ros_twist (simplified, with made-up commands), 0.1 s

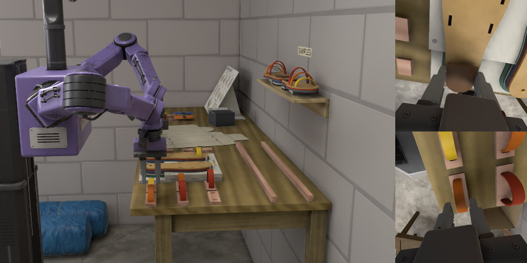R 342 -204 70, 0 0 -100, 100 -2 0, 30. L 361 161 65, 0 0 -100, -1 -100 0, 49. Base. Camera 358 -1601 520, 9 97 -21, 100 -9 0

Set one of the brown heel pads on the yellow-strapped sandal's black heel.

right_twist: {linear: {x: -0.005, y: 0.000, z: -0.035}, angular: {x: 0.00, y: 0.00, z: 0.00}}
right_gripper: {position: 0.030}
left_twist: {linear: {x: -0.004, y: 0.000, z: -0.015}, angular: {x: 0.00, y: 0.00, z: 0.00}}
left_gripper: {position: 0.036}
cmd_vel: {linear: {x: 0.000, y: 0.000}, angular: {z: 0.00}}
